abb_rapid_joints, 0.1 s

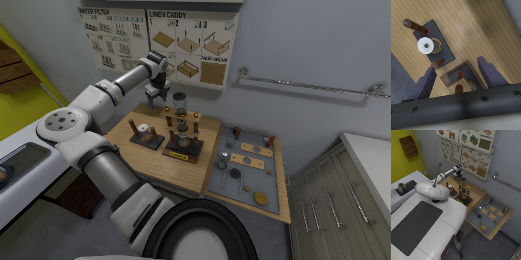R joints -63 104 88 85 92 90 -77, 810 243 268, 16 23 -96, 82 -57 0, 77. Torso joints 681. Base. Head 4 47. Camera 249 6 672, 68 5 -73, 7 -100 0
MoveAbsJ [-63.1,104.4,87.9,84.6,91.8,89.8,-77.0], vmax, fine, tool0;
g_MoveTo 77.3;
Set_torso [681.0];
Set_base [0.0,0.0,0.0];
Set_head [4.0,47.0];

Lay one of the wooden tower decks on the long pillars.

MoveAbsJ [-60.7,105.2,83.4,85.2,87.1,90.3,-58.6], vmax, fine, tool0;
Set_base [-0.1,0.0,0.0];
Set_head [4.0,46.9];
